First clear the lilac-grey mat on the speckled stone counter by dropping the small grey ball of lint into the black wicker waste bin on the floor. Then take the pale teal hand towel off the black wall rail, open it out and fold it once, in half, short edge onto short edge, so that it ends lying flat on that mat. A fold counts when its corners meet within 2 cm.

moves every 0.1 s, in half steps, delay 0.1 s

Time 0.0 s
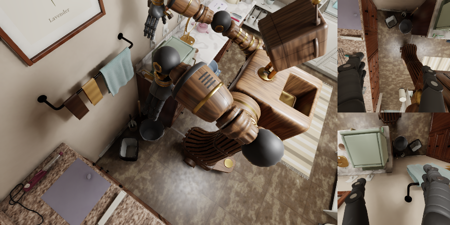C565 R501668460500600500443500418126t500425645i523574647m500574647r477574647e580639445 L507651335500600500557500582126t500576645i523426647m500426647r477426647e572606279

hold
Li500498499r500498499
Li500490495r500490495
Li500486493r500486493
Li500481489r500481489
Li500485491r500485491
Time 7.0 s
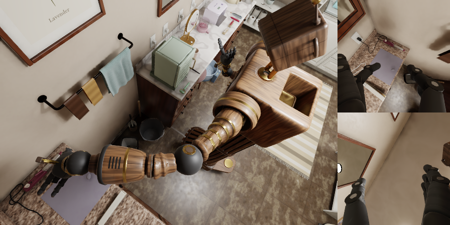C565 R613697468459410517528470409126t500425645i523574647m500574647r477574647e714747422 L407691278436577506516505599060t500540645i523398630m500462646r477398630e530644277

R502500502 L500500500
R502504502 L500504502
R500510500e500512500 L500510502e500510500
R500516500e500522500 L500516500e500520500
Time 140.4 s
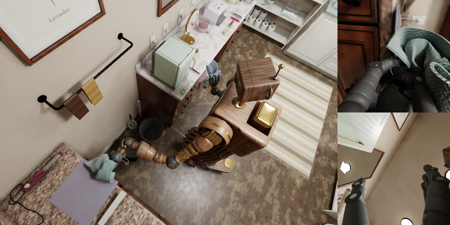C565 R613764468459410518528469409126t500425645i523574647m500574647r477574647e715817423 L424812286442511419493401492000t500503643i523513640m500490648r477496648e538809301

hold
hold
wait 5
L502486502512500494500
L502476502522502486500
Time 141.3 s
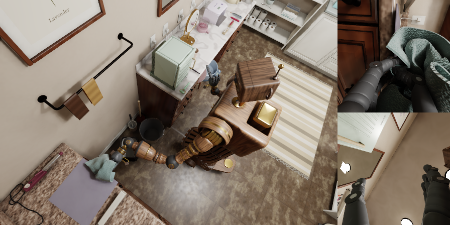C565 R613764468459410518528469409126t500425645i523574647m500574647r477574647e715817423 L424812286442511419493401492000t500503643i523513640m500490648r477496648e538809301

L500472502526504482500
L500476502528504481500
L498480500528504479500
L498484496526506476500
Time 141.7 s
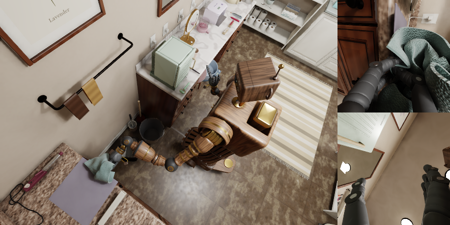C565 R613764468459410518528469409126t500425645i523574647m500574647r477574647e715817423 L425808286444532424480405474000t500502643i523513640m500490649r477496648e534802295

L498484496526506476500
L498482498526506476500
L498482500526506478500
L496484498526506478500
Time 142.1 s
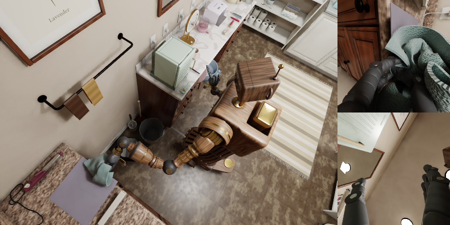C565 R613764468459410518528469409126t500425645i523574647m500574647r477574647e715817423 L424806286449556435463417458000t500501642i523513640m500489649r477496648e530793290

L496486496528506479500
L496488496528508479500
L496488496528508479500
L498488494526508482500
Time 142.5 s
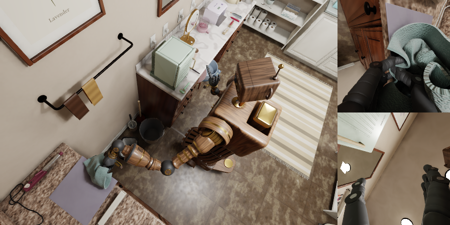C565 R613764468459410518528469409126t500425645i523574647m500574647r477574647e715817423 L423803286457576450448435445000t500501642i523513640m500489649r477496648e526785288

L498492498518506490500
hold
Lt500480486
hold
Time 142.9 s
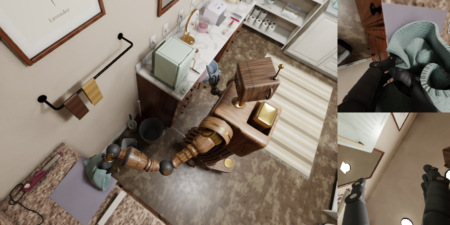C565 R613764468459410518528469409126t500425645i523574647m500574647r477574647e715817423 L423802285463585462440447440000t500500641i523513640m500488649r477496648e524780288

hold
hold
L502498500502500502500
L500498498
L496498494506500496500
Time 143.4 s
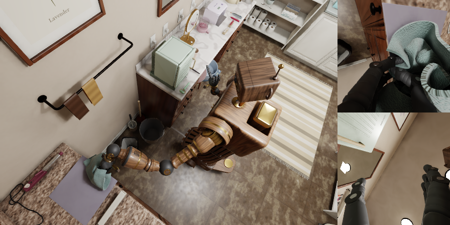C565 R613764468459410518528469409126t500425645i523574647m500574647r477574647e715817423 L423802285463585462440447440000t500500641i523513640m500488649r477496648e524780287

L492496490512500490500
L490496488516500484500
L488496486518498482500
L488496486520500484500
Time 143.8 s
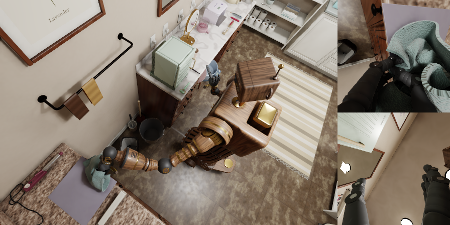C565 R613764468459410518528469409126t500425645i523574647m500574647r477574647e715817423 L422802283469590468437456436000t500500641i523513640m500488649r477496648e520778291

L488496484518500484500t500482488i500499500m500524489r500517490
L490494484518500484500t500484489m500523490r500516491
L494496488518500486500t500483490
L498498494510502492500t500483489r500506497
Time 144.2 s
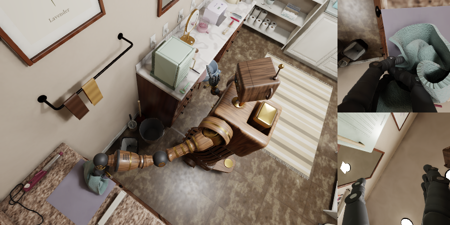C565 R613764468459410518528469409126t500425645i523574647m500574647r477574647e715817423 L420802280482597482433474431000t500499641i523513640m500487649r477506643e513768300

Lm500525489
L500498500500500500500t500482488i500501500
Lm500526488r500505497
Lt500481487i500501499
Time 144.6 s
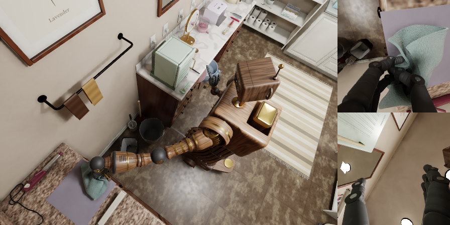C565 R613764468459410518528469409126t500425645i523574647m500574647r477574647e715817423 L419802280485598487431480430000t500499641i523512640m500487650r477507642e510763302

Lr500505497
Li500501499
L500500498
hold
hold
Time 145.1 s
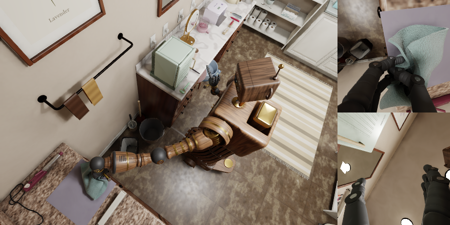C565 R613764468459410518528469409126t500425645i523574647m500574647r477574647e715817423 L419802280485598487431480430000t500498641i523513639m500487650r477508642e510763303

hold
L508512498498502500500
L516524496
L514528494498502500500
L508526492
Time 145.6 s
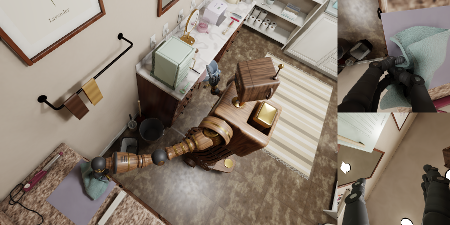C565 R613765468459410518528469409126t500425645i523574647m500574647r477574647e715817423 L421804279485598486431479431000t500498641i523513639m500486650r477508641e512767300

L500516490
L494504488
L490500486
L490500484
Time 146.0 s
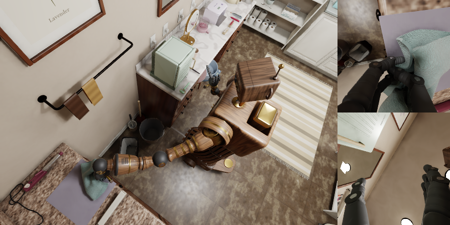C565 R613764468459410518528469409126t500425645i523574647m500574647r477574647e715817423 L421808277485598486430479431000t500497640i523513639m500486650r477509641e513768299

L494490490498500502500
L498482500494500506500
L502484504t500487492i500498502m500525490r500501500
Lt500490494i500497503m500523491r500500501
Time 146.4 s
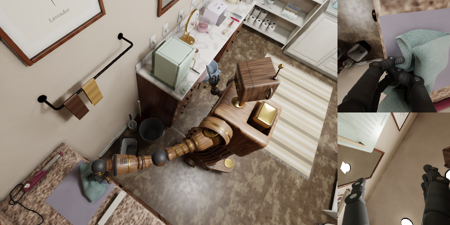C565 R613764468459410518528469409126t500425645i523574647m500574647r477574647e715817423 L420806276483597484431477432000t500497640i523513639m500486650r477509641e513767299

Lt500489493i500498502r500501500
Lt500488492m500524490
Lt500487492m500525490r500502499
Li500500499
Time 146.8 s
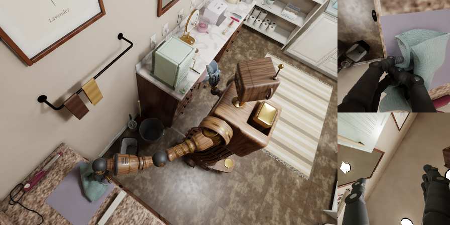C565 R613764468459410518528469409126t500425645i523574647m500574647r477574647e715817423 L420805276482597483431476432000t500497641i523512641m500486650r477509642e513768299

Lt500486491
Lm500526489r500503498
Lt500485490
Li500501500
L504496506490496504500t500484489m500527488r500504498
L506492516478494510500
L508494522474494516500t500483488i500501499
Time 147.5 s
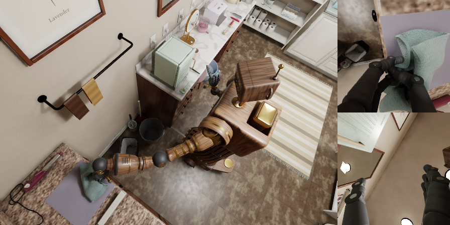C565 R613764468459410518528469409126t500425645i523574647m500574647r477574647e715817423 L420805276482596480432473432000t500497641i523512640m500486650r477509642e514769298

L508494524474494520500i500501499r500504497
L512496520474492520500t500482487m500528487
L514498518474492520500i500501499r500505497
L512500518474494522500
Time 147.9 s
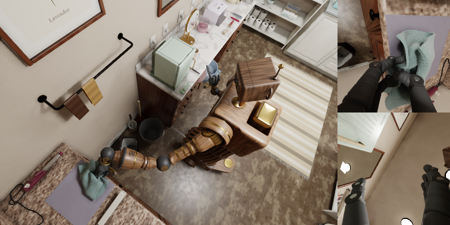C565 R613764468459410518528469409126t500425645i523574647m500574647r477574647e715817423 L422804281471587460440451436000t500497640i523513640m500486650r477509641e520779294

L510504520474496524500
L510506518476498524500i500501500
L510506514476498524500m500529487
L510508514476496526500
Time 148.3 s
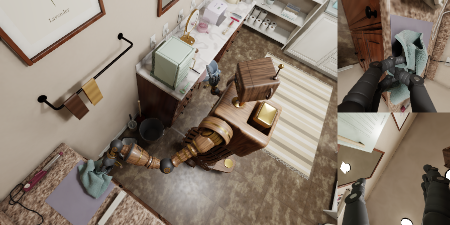C565 R613764468459410518528469409126t500425645i523574647m500574647r477574647e715817423 L424804285459571443453430446000t500496640i523513639m500486650r477510641e526787291

L510512518476496526500t500482487
L510518514476496524500
L510522506476496522500
L508520506474496522500
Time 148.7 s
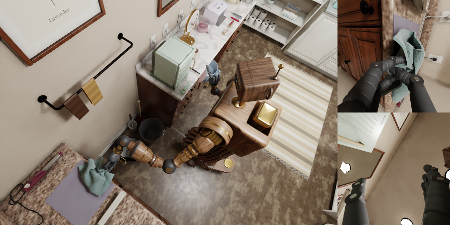C565 R613764468459410518528469409126t500425645i523574647m500574647r477574647e715817423 L426806288449551431468414460000t500497641i523514640m500486650r477510641e531796292

L504514512474498524500
L504514510474498524500
L504518504472496519500
L502516500480496512500
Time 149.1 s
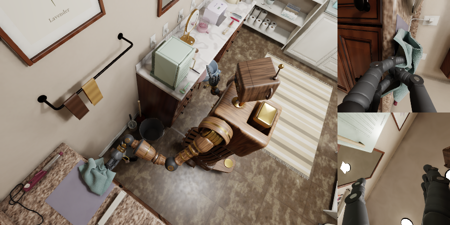C565 R613764468459410518528469409126t500425645i523574647m500574647r477574647e715817423 L427810289444528422485404477000t500497641i523514640m500486650r477510641e536805297

Lt500481487
L500498500498500502500
Lm500530487
hold
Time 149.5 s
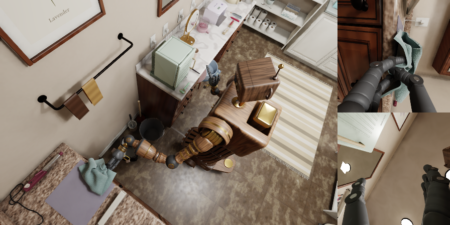C565 R613764468459410518528469409126t500425645i523574647m500574647r477574647e715817423 L427812289444518419490402485000t500496641i523514640m500486650r477510641e537808301

hold
Lt500481486
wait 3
Lt500485490i500498501m500528488r500501499
Lt500491493i500492503m500522491r500495502
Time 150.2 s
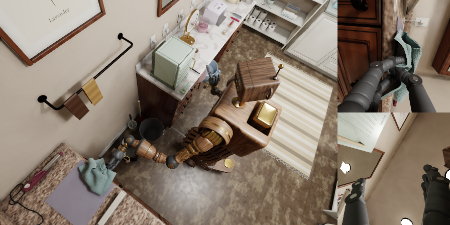C565 R613764468459410518528469409126t500425645i523574647m500574647r477574647e715817423 L427812289444518419490402485000t500496642i523514640m500485651r477511641e537808301

L502504508496500502500t500511501i500482505m500506495r500482505
L504508518492500504500t500510503i500484506m500510496r500485506
L507508530492500506500t500520504i500477505m500503495r500478505
L509506536494500506500t500529503i500471503m500494495r500472502
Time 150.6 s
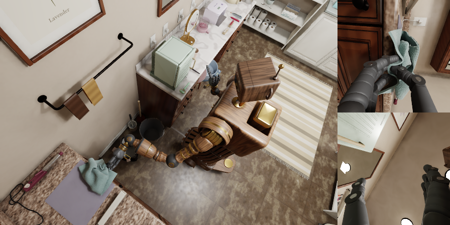C565 R613764468459410518528469409126t500425645i523574647m500574647r477574647e715817423 L427813292444514418492401489000t500503643i523499645m500486650r477497646e538810303

L506502526496500504500t500534500i500470501m500484496r500478500
L502500510t500519500i500485500m500485500r500486500
Lt500506500i500496500m500492501r500495500
Lt500498500
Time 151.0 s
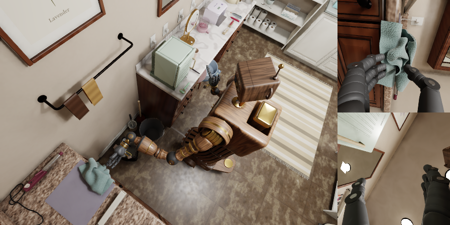C565 R613764468459410518528469409126t500425645i523574647m500574647r477574647e715817423 L428813296443510418494401491041t500532645i523471647m500474646r477474647e539813308

Lt500496500i500502500
hold
hold
hold
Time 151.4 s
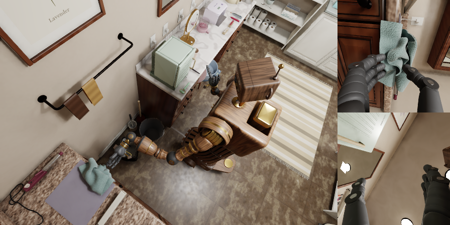C565 R613764468459410518528469409126t500425645i523574647m500574647r477574647e715817423 L428813296443510418494401491038t500529645i523473647m500473646r477473647e539813308

hold
hold
hold
hold
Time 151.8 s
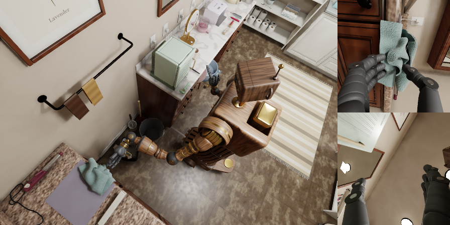C565 R613764468459410518528469409126t500425645i523574647m500574647r477574647e715817423 L428813296443510418494401491038t500529645i523473647m500473646r477473647e539813308

hold
hold
L500516508488498510500t500502500i500498500m500498501r500497500
L498532516476498518500t500504500i500496500m500496501r500496500
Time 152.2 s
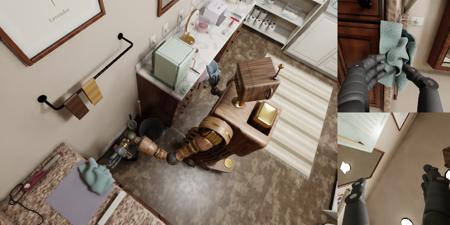C565 R613764468459410518528469409126t500425645i523574647m500574647r477574647e715817423 L428813296444509418495400493038t500529645i523473647m500473646r477473647e539813308

L492544518470500519500
L486540510470502521500
L482532498470502519500
L480520486472500517500t500499500i500501500m500500499r500501500
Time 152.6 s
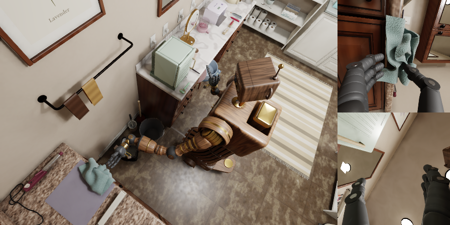C565 R613764468459410518528469409126t500425645i523574647m500574647r477574647e715817423 L426821299445482419511402515045t500532645i523469647m500470647r477469647e539816318

L478508476478500516500t500499500m500501500r500501500
L479498472482500514500t500496500i500504500m500505500r500504500
L484486476t500495500i500505500r500505500
L492478486496500502500t500496499i500502499m500502499r500502499
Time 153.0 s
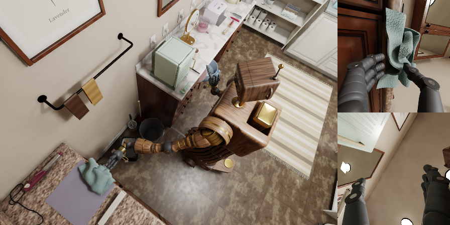C565 R613764468459410518528469409126t500425645i523574647m500574647r477574647e715817423 L421822294448463423521407530041t500530645i523471647m500472647r477472647e530810326

L498482494t500486496i500507498m500506498r500507498
Lt500497500i500502500m500502500r500502500
Lt500494499i500504500m500504500r500504500
Lt500491497i500506499m500506499r500506499
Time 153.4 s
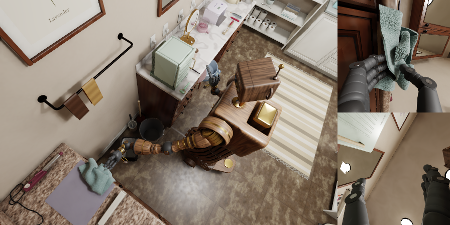C565 R613764468459410518528469409126t500425645i523574647m500574647r477574647e715817423 L421819293448462424522407531029t500523644i523476646m500476646r477476646e530809325

Lt500494498i500505499m500505499r500505499
Lt500498500m500503500r500502500
Lt500502502i500500501
Lm500500501
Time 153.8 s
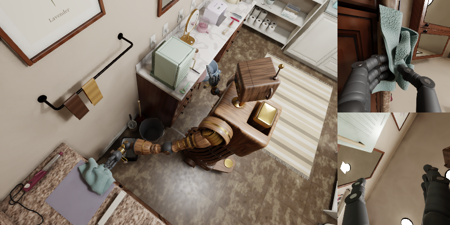C565 R613764468459410518528469409126t500425645i523574647m500574647r477574647e715817423 L421819293448462424521407531019t500517642i523481645m500481645r477480645e530809325

Lt500502502
Lr500500501
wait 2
Lt500495498i500503499m500503499r500504499
Lt500485494i500509498m500508498r500509497
Lt500476489i500514496m500513496r500514496
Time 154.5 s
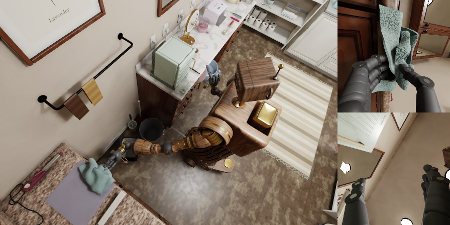C565 R613764468459410518528469409126t500425645i523574647m500574647r477574647e715817423 L421819293448462424521407531020t500519644i523481646m500481646r477481646e530809325

Lt500476487i500514495m500514495r500514495
Lt500483491i500511496m500512496r500511496
Lt500485492i500507498m500513496r500507498
Lt500485492i500505499m500515496
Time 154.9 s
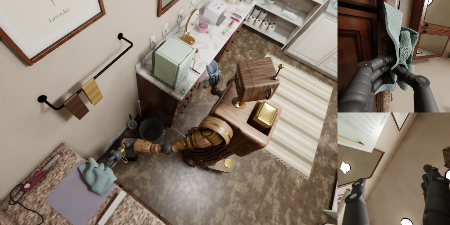C565 R613764468459410518528469409126t500425645i523574647m500574647r477574647e715817423 L421819293448462424521407531000t500505639i523495642m500487644r477496641e530809325

Lt500485491i500504499r500503499
Lt500484491i500505499m500516495r500504499
Lm500517494
hold
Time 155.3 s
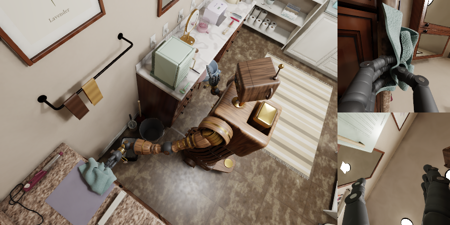C565 R613764468459410518528469409126t500425645i523574647m500574647r477574647e715817423 L421819293448462424521407531000t500504640i523498642m500486646r477499641e530809325

hold
Lt500486492i500503499m500516495r500502500
Lt500487493i500502499m500515495r500501500
Lt500489494i500501500
Lt500490495m500514495r500500501
L502486500502500500500t500493497i500500501m500512496r500498501
L502468502t500494498i500499501m500511497r500498501
L504450502504500498500t500495498i500499501r500498501
